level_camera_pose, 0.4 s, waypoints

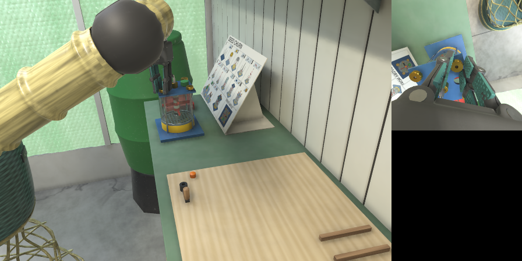R -135 360 1002, 0 100 0, -94 -1 35, 23. Base. Camera 555, -3 47 88, 100 6 0
R466590500500600500406499535023 B500500500

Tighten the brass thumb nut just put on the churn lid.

R466590500500600500467499594013
